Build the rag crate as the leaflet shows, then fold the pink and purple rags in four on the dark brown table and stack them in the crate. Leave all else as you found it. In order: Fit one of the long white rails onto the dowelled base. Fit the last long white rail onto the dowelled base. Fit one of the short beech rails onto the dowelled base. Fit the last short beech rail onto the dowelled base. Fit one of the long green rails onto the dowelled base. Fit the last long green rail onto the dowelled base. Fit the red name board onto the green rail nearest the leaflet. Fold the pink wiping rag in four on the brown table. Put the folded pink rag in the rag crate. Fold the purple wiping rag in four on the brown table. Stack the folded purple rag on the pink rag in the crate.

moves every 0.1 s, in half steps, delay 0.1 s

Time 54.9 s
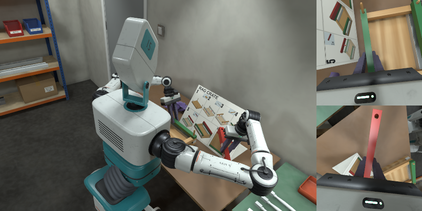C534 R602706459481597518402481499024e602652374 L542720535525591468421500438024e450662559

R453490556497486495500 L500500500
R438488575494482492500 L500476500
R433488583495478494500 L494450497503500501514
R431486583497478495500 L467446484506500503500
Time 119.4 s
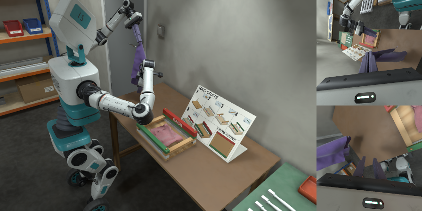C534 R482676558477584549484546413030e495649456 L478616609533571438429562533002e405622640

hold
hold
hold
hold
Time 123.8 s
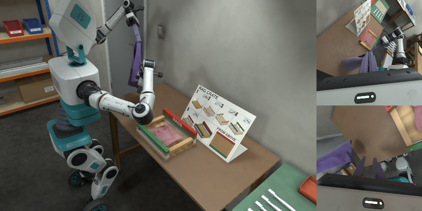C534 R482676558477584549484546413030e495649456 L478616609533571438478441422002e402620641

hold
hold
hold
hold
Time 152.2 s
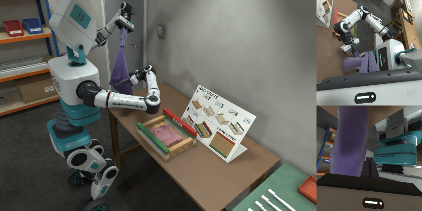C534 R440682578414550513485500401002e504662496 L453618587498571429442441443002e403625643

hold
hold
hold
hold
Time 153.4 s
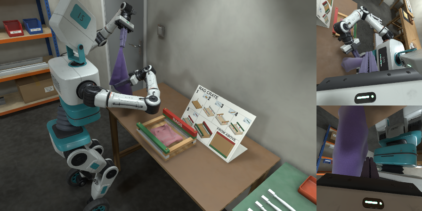C534 R440682578414550513485500401002e504662496 L453618587498571429442441443002e403625643

hold
hold
hold
hold
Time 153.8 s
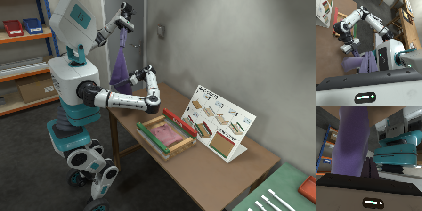C534 R440682578414550513485500401002e504662496 L453618587498571429442441443002e403625643

hold
hold
hold
hold
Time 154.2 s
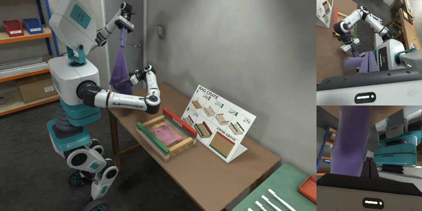C534 R440682578414550513485500401002e504662496 L453618587498571429442441443002e403625643

hold
hold
R513494482496508493500 L491500505504500495500
R526486464494514485500e504462446 L481500512511502490500
R531478457494518480500 L476498515513502486500e469486518
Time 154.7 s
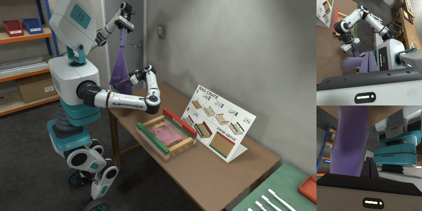C534 R441682577416552514483499401002e505661494 L452618588498572430442443443002e403625643

R531476457493518479500 L477500516513502486500e461480520
R532472458492518480500 L478502518513504486500e466486518
R533470460492518480500 L477502516513504486500e472490515
R531466464492518480500 L477504516513502486500e466490518
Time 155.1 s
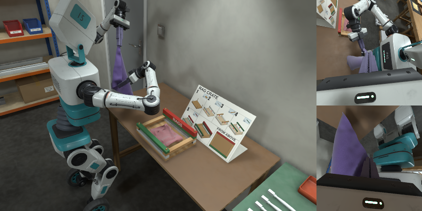C534 R447677568426563522471499404002e504652480 L447618591504577437436453439002e396622647

R529462465492518480500 L477504516513502486500e460488519
R529460469492518480500 L475506517513504486500e462492518
R528458472492518480500 L477508516513504486500
R526456475492518480500 L478510518513502486500
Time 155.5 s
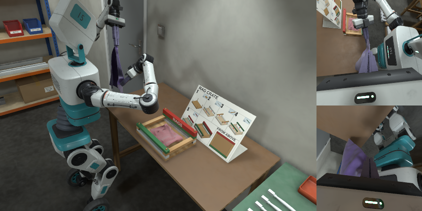C534 R454670560440575527457499410002e502644471 L442619594512582444430467436002e388620651

R523454479492518477500 L477512516515502485500e461498516
R521454484492520477500 L477514516515504485500e448496518
R520454490492520480500 L475516517513504486500
R517454493492518480500 L475520517513502486500
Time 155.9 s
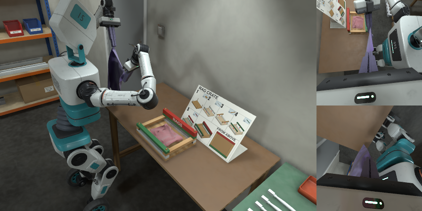C534 R460659555460586530443502418002e500635469 L437622598521586454426484435002e380619655

R514454497492518480500 L478524518513502486500
R512456501493520479500 L476528519513504486500
R509458504493518479500 L476530519513504486500
R506460508493518479500 L476534519514502488500
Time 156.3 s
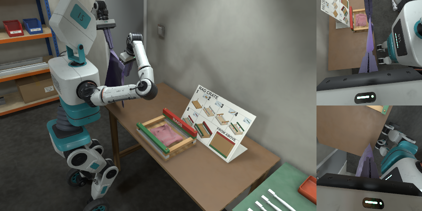C534 R462650554475592529434506425002e498625474 L433626601529587461423496436002e371623659

R504462512492518480500 L473536518514502488500
R501464515493518481500 L474540520514502488500
R500470518495518482500 L476540519512502489500
R501484511496510488500 L484526513508502494500
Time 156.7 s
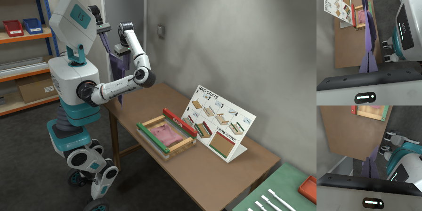C534 R463640557496597526425514436002e495614483 L427635605539587470423513438002e362629663

R501494502
hold
hold
hold
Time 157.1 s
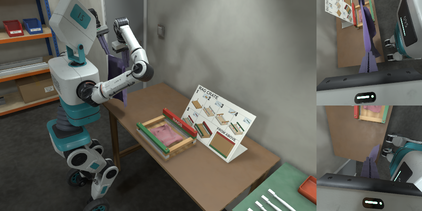C534 R463638559503597524423517439002e493610486 L425638606542586471423518439002e359631664

R503500496500500500500
L498502505
hold
hold
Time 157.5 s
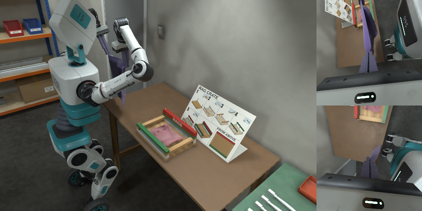C534 R463638559503597524423517439002e493610486 L425638606542586471422517439002e359631664

hold
hold
hold
hold
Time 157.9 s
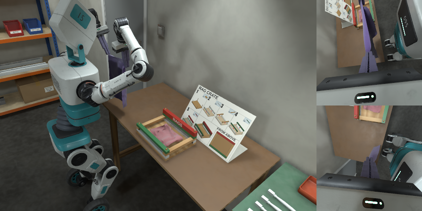C534 R463638559503597524423517439002e493610486 L426638606542586471422517439002e359631664

hold
hold
hold
hold
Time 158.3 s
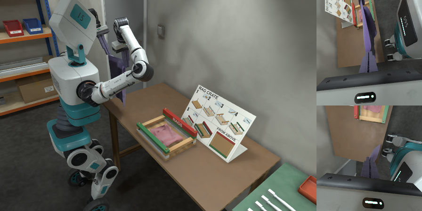C534 R463638559503597524423517439002e493610486 L426638606542586471422517439002e359631664

hold
hold
hold
hold
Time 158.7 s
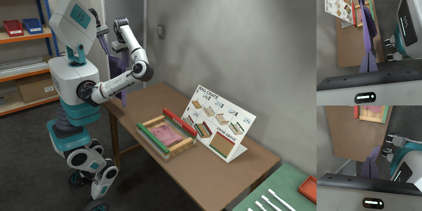C534 R463638559503597524423517439002e493610486 L426638606542586471422517439002e359631664

hold
hold
hold
hold
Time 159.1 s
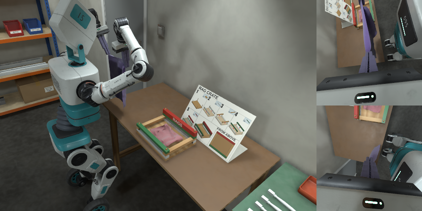C534 R463638559503597524423517439002e493610486 L426638606542586471422517439002e359631664

hold
hold
hold
hold
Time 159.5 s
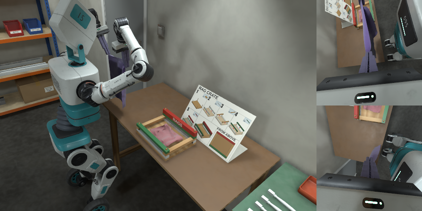C534 R463638559503597524423517439002e493610486 L426638606542586471422517439002e359631664

hold
hold
hold
hold
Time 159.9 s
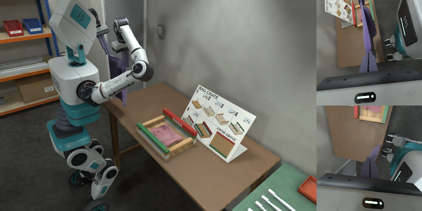C534 R463638559503597524423517439002e493610486 L426638606542586471422517439002e359631664

hold
hold
hold
hold
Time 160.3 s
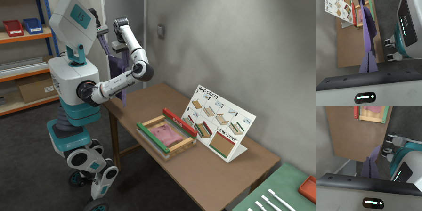C534 R463638559503597524423517439002e493610486 L426638606542586471422517439002e359631664

hold
R503504496489502492500e483474507 L496500502
R500508496477504482500e466450522 L495498503501500502500
R498508496473506478500e459444533 L492498502500500500500
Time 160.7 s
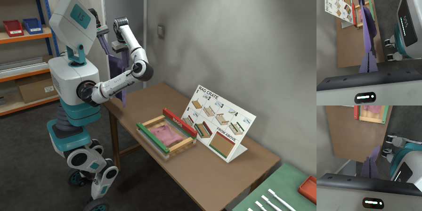C534 R463638558505598521423517439002e491608487 L426638606542586471422517439002e359631664

R496510497473506478500e455446535 L496498500
R498512496473506478500e451448537 L499498498497500499500
R498510496475504479500e451456537 L499496498
R498506501485502488500e469474523 L497498499
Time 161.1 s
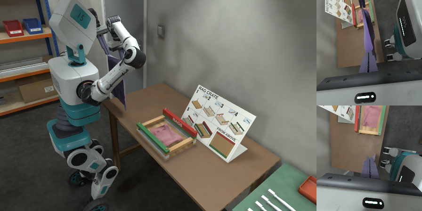C534 R462640558522598500422517439002e481596495 L425637606542586470422517439002e358632664

L499498498
hold
hold
hold
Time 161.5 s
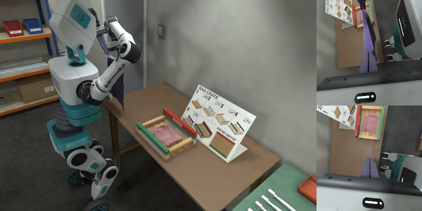C534 R462641558527596493423517439002e477592498 L425637605542586470422517439002e358632664

hold
hold
hold
hold
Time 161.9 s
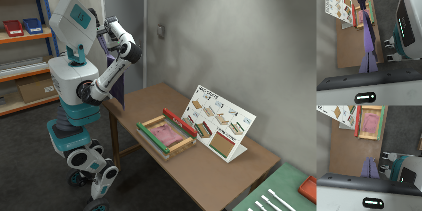C534 R462641558527596493423517439002e477592498 L424637605542586470422517439002e358632664

hold
hold
hold
hold
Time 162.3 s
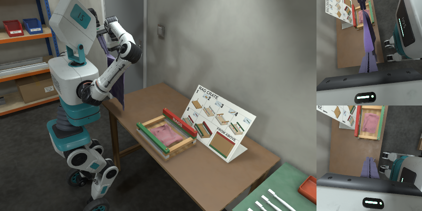C534 R462641558527596493423517439002e477593498 L424637605542586470422517439002e358632664

hold
hold
hold
hold
hold
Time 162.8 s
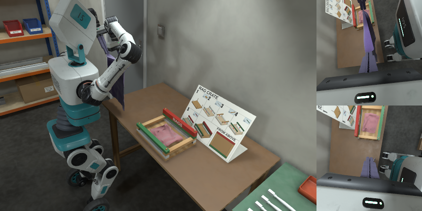C534 R462641558527596493423517439002e477593498 L424637605542586470422517439002e358632664

hold
R513528502e497498490 L513526504
R527554508e506504490 L527554508e490528507
R541566517e521518501 L539570518498500501500e490536507
R548570527e529528512 L546570528
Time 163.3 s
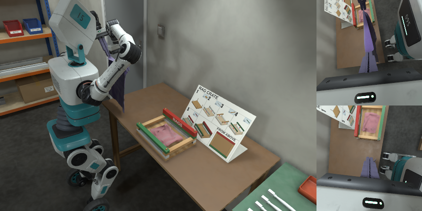C534 R465647559527596492423517439002e478593496 L427643606542586470422517439002e357635664

R551572532500500500500e531532520 L551570532
R552568534e528530524 L552568534
R551566537500500500500e525530526 L552566536500498500500
R552566538e523532526 L552566538
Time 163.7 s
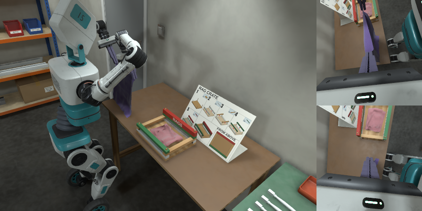C534 R476662565526596492423516439002e484599500 L438658613542586469422516439002e357643666

R554564539e521534527 L553566540
R554562539501500502500e519534528 L553564540500500500500
R553562540 L554562539
R553564540 L554562539
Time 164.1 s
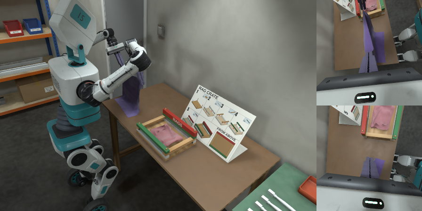C534 R486674572526596491422515439002e489607507 L448671620541586469422515439002e360650666

R553562540 L553562540
R553560542e517546536 L553562542
R553562542 L553560542
R553562542 L553560542500498500500
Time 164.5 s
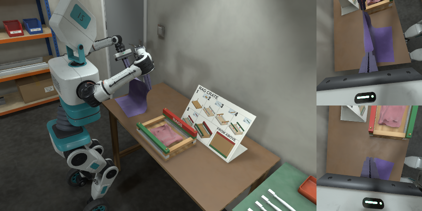C534 R497688581525596491422514439002e493616515 L460685629541586469422515439002e366656666

R554560544 L553560542
R554560544500500500500 L553560542
R554560544 L554562544500500500500
R553560545 L556560543e542514485
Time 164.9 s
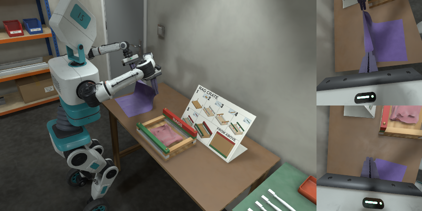C534 R511704591524597490422514439002e494626524 L473700639540586468422514439002e373662663

R554560544 L556560543
R553560542 L553558542
R552558543 L551558541
R545550539 L546550537
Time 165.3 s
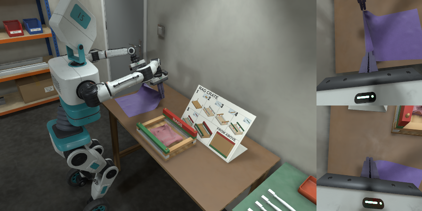C534 R523717600524597490422513439002e491638535 L485713648540586468422513439002e384665659

R526528525 L527530522
R509508509 L510508506
hold
hold
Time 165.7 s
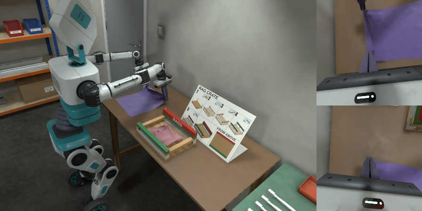C534 R529724606524596491422514439002e487646542 L491721653540586468422513439002e392667655

hold
hold
hold
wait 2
R483478489504502500500 L487478493507504501500
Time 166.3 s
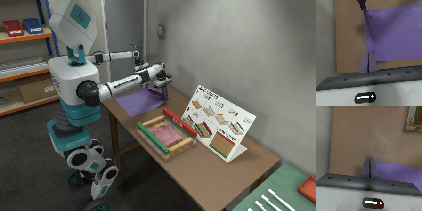C534 R529724606525596491422514439002e487646542 L491720653540586468422514439002e391667655

R464454478508504498500 L473458483513510500500
R448446466510506497500 L458452472516512501500
R438456460511506499500 L449462468516512501500
R434466455511506499500e521446433 L443472464516514501500e448482522
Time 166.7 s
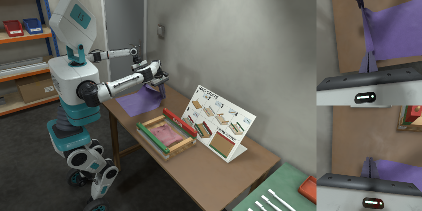C534 R524718603526596495422518441002e493637532 L487714651539588472419518444002e386664659

R430474453509506500500e514454441 L438480460513514500500e450484521
R429484451509506500500e509464448 L438488458513512500500
R429492451508504498500 L435496457513510500500
R429500451506504499500 L434502455513512502500
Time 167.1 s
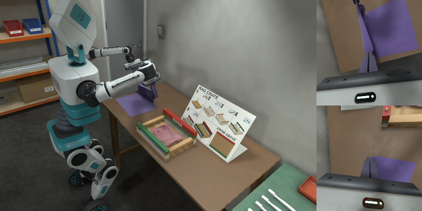C534 R507711592528596503420525446002e496627518 L473709641537591481414526455002e374662663

R429508451506506499500 L434510455513512502500
R429516451509506500500 L435520457513510502500
R430522453509504500500 L435528457513510502500
R434532455508504498500 L436536459512512501500
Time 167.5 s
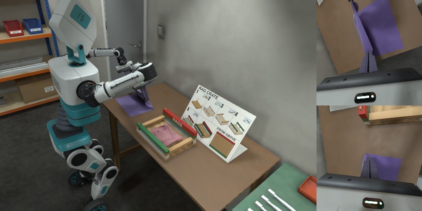C534 R492712582530595508418530451002e497623511 L459710632536592488411530465002e365662665

R438540458508504498500 L439544462512512501500e467504501
R441548461508504498500 L443552464514510502500
R448556462508506498500e504518521 L448558466514510502500
R457560469508506498500e504528529 L456564471512510501500
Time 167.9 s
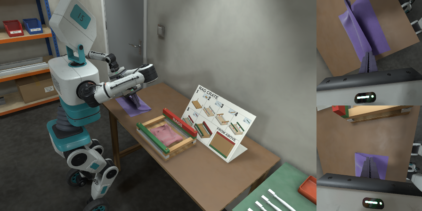C534 R479719574532594513418534454002e498625510 L447718624535593493409533474002e357664666

R466558477506504499500e504534529 L467562479510508502500
R479536486 L483540489507506501500
R495512494 L494512497
L498500501
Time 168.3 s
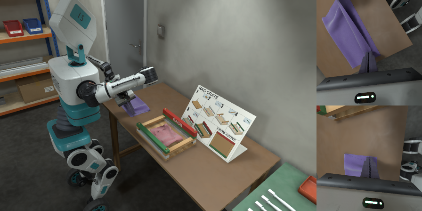C534 R470731568534593517417537459002e498631516 L438731618535594499408534483002e355668665

hold
R500500500500500500518 L501500502500500500518
hold
hold
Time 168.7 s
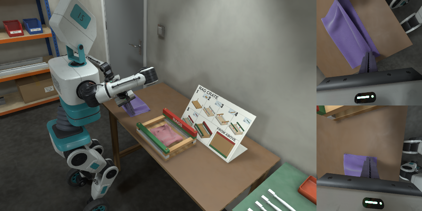C534 R470732567533593516417537459002e498631516 L438731618535594499408535484002e355668665

hold
hold
hold
hold
